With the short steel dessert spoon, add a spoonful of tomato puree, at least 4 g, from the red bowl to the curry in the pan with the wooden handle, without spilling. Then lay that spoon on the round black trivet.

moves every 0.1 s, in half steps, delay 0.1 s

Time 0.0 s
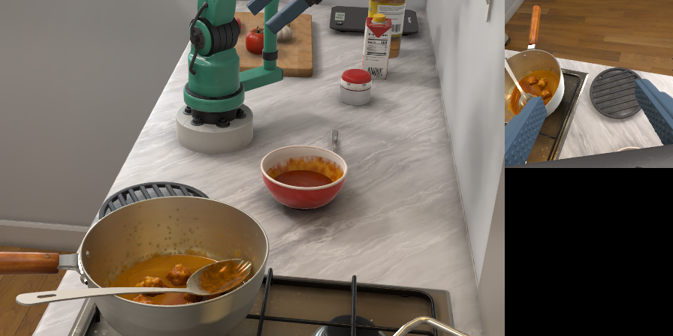C530 R495593513424561475471504596076

hold
R504506505497502497500
R513514514488504492496
R526530528477510484500
R539548542464516475492
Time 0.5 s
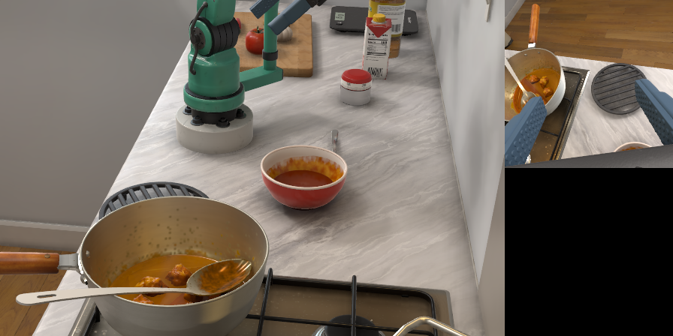C530 R497595514426562473473510596076

R550562556455524465500
R555570563454528457487
R559578570453534451500
R557580571454536448496
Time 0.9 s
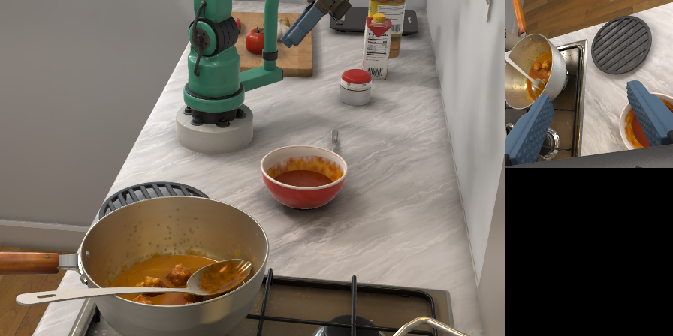C530 R509610528440571463501547588063

R554582574458540447500
R551582573464542446496
R547580573471544447500
R544578572475546445496
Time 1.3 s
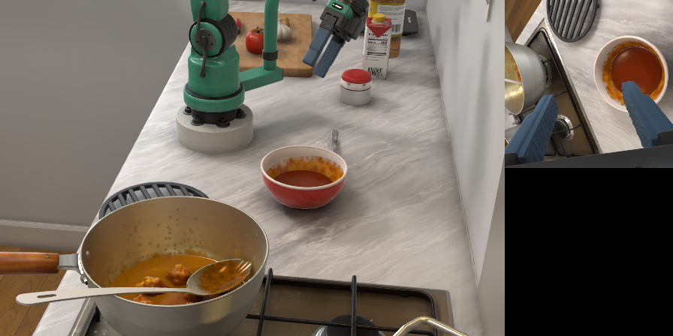C530 R519627543456579458545560566055

R541580574479548446500
R536578574485550448496
R532580575488552450500
R529578573492552453496
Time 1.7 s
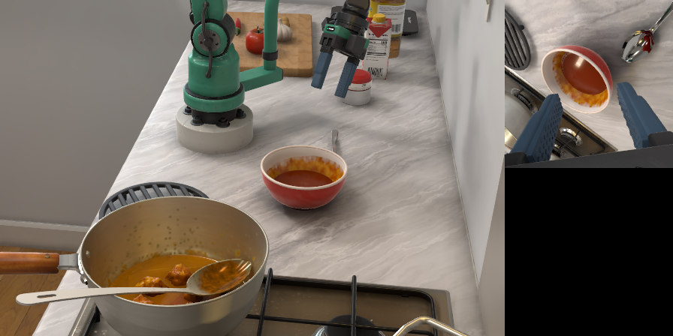C530 R526641556471586459579546540047

R524576572497554455500
R519570566499552461500
R516562559502546466500
R512552550503540472497
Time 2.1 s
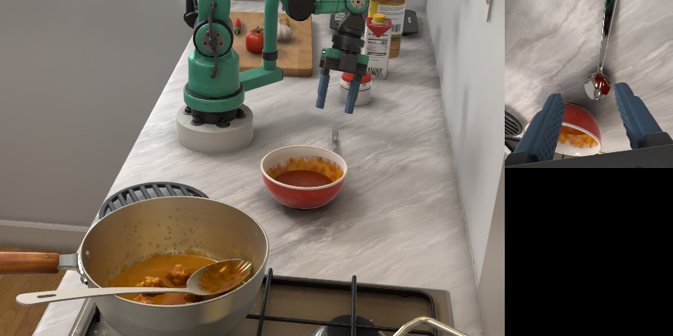C530 R531658572484592465598518502043

R507538539504530480500
R505526524503520488500
R501514513501512493500
hold
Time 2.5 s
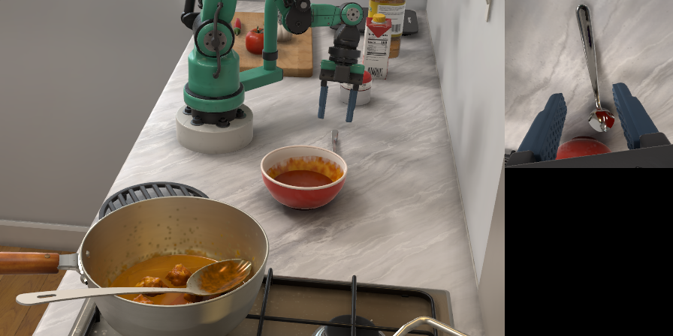C530 R532664578489594468599507487040

hold
R500502500500500500492
R503512501
R503526501500498500484
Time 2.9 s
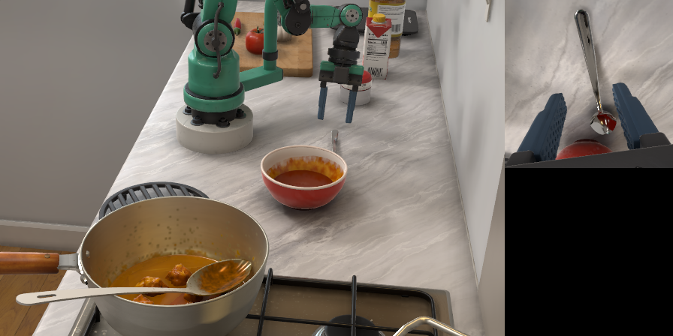C530 R532664578489594468599507486040

R503538501498498501500
R503542501
R503536501
R500526500
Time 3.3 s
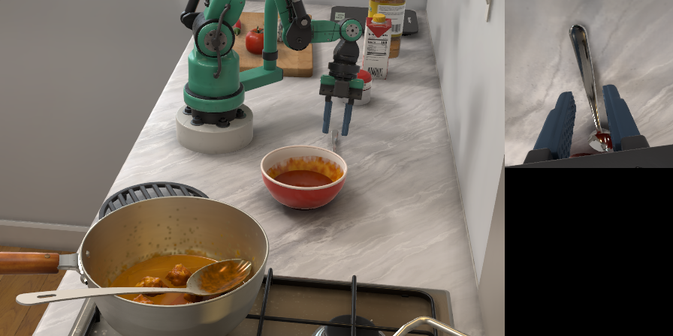C530 R533673578489594467599507486024

R500516500
R500510500
hold
hold
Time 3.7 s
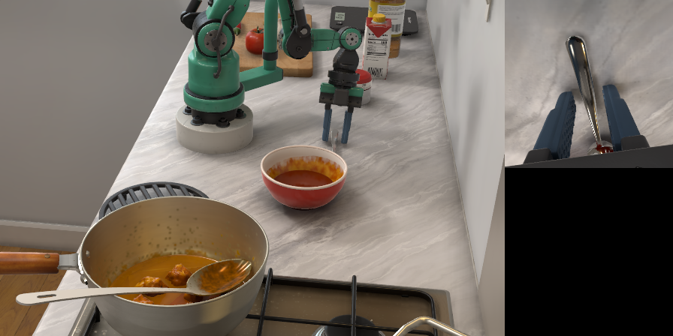C530 R533675578489594467599507486024

hold
R500500500500500500476
hold
hold
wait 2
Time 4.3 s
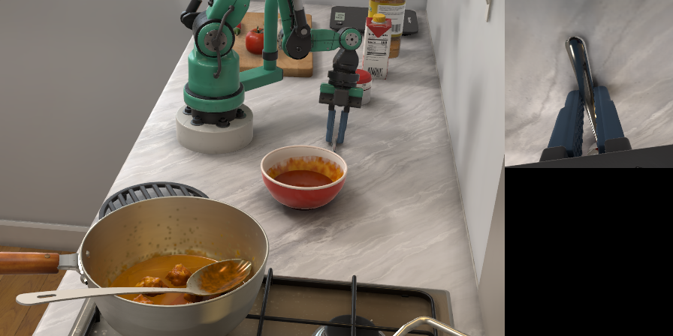C530 R533675578489594467599507486010

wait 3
R501488502
R502470504
R503444505
R504420505
R504402500504504498500
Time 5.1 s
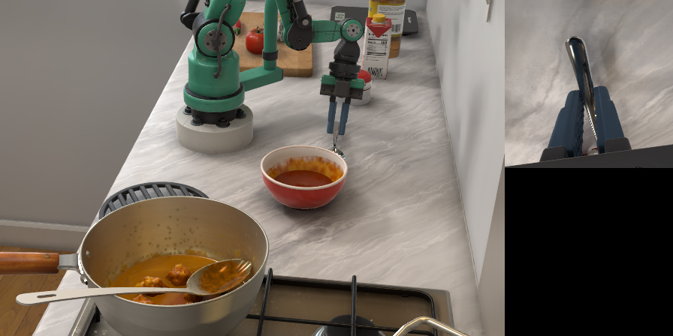C530 R533667579489594468599507486010

R503396492508508498500
R498400477516514497500
R494410463523518494500
R491432451527522492500
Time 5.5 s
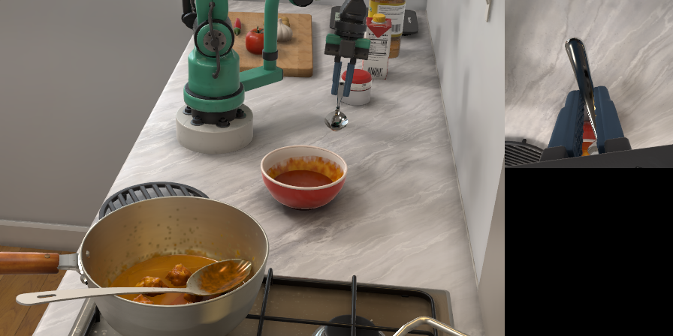C530 R533646576489597477598507480010

R490454445529522491500
R488468440529522491500
R486476436528522489500
R484486437525522488500
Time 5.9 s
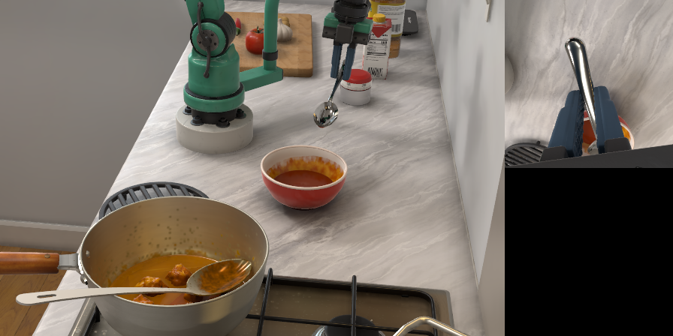C530 R531637565493600499594506466010

R484494437525522488500
R483504439525522486500
R486514445521520488500
R489518461516514491500
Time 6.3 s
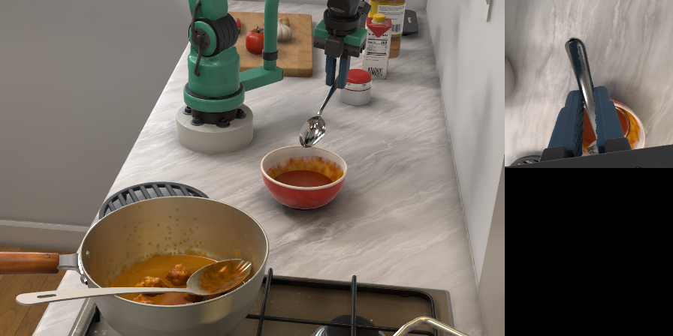C530 R528636554502599516589505454010

R494516477509508496500
R496510491
R499504498
hold
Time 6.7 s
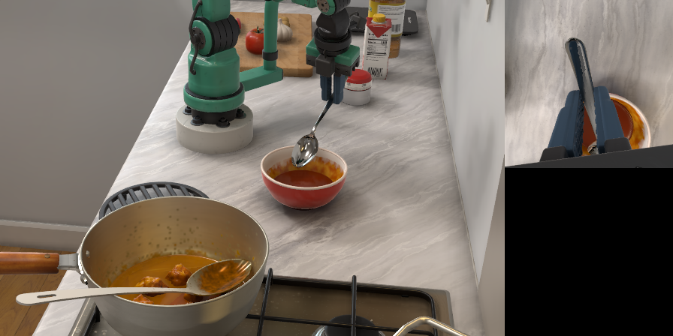C530 R526639548508597524586506449010

hold
R500514500497498499500
R500530500496496500500
R500542500
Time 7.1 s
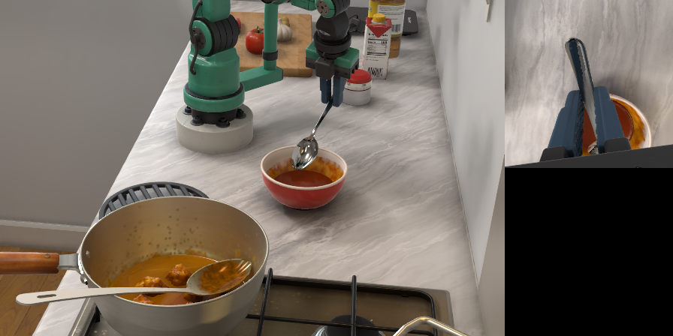C530 R527642548508597522586505450010

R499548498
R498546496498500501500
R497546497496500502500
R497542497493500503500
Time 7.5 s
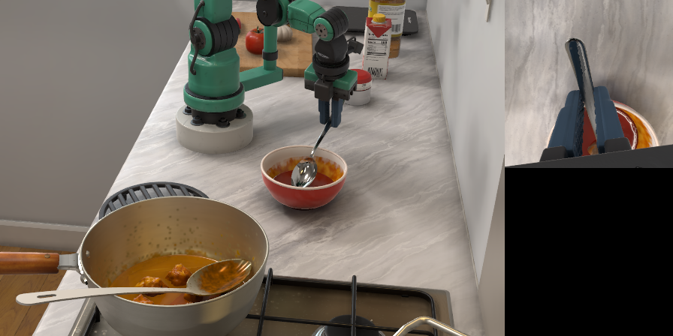C530 R526652548507598521587504450010

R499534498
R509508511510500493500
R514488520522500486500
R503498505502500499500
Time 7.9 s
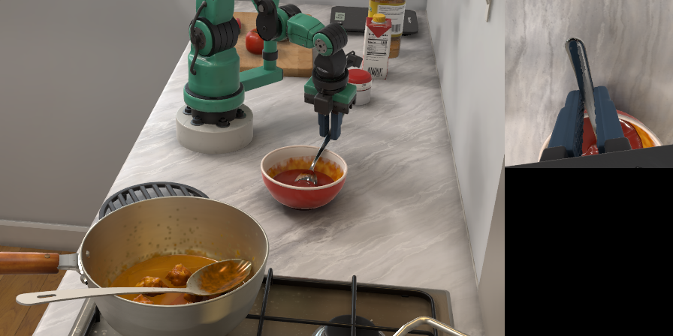C530 R528655549511596526587504450000

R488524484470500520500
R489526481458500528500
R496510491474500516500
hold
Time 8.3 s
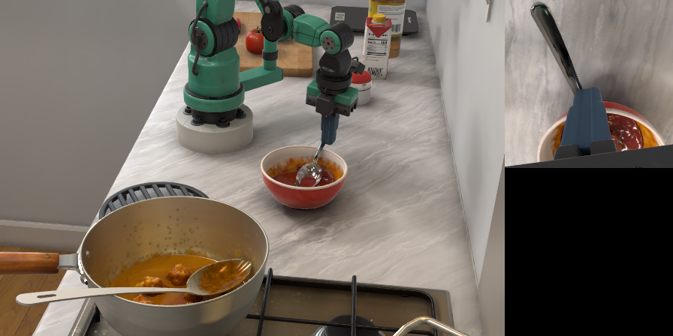C530 R526658547498600506586505449000

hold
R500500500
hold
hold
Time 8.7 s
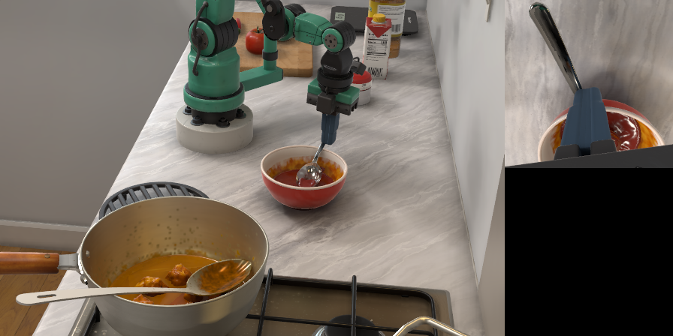C530 R526658547498600506586505449000

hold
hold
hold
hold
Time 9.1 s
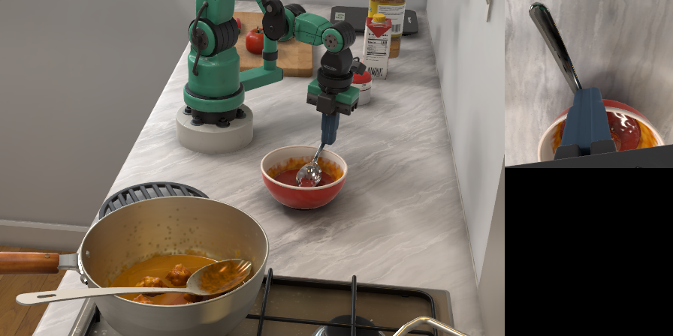C530 R526658547498600506586505449000

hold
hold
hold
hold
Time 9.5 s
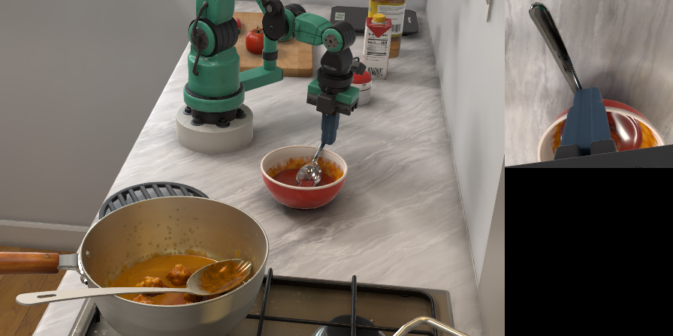C530 R526658547498600506586505449000

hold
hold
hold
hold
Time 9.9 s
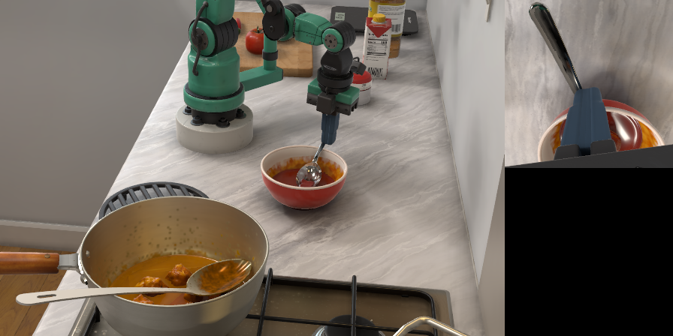C530 R526658547498600506586505449000

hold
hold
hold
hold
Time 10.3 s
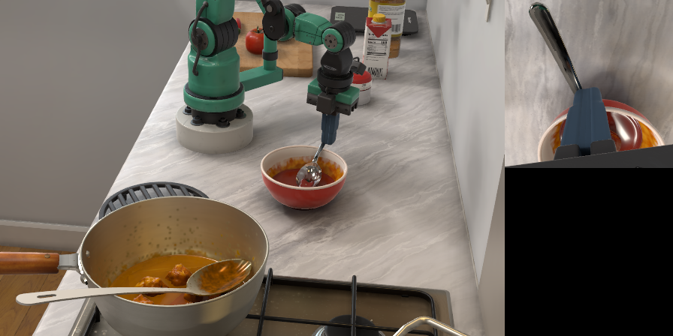C530 R526658547498600506586505449000

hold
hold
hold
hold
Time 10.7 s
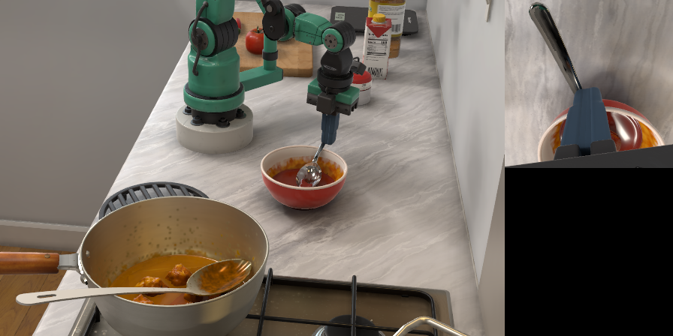C530 R526658547498600506586505449000

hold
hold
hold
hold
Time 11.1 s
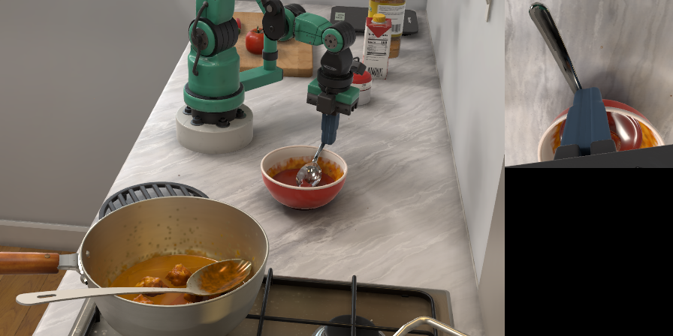C530 R526658547498600506586505449000

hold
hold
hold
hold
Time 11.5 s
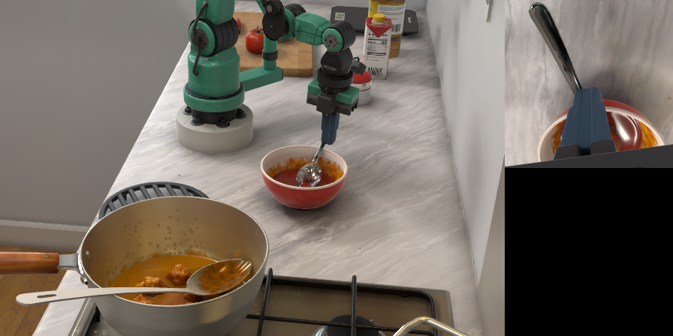C530 R526658547498600506586505449000

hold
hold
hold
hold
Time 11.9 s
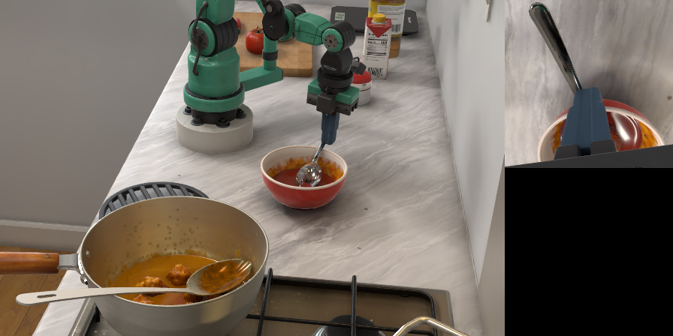C530 R526658547498600506586505449000

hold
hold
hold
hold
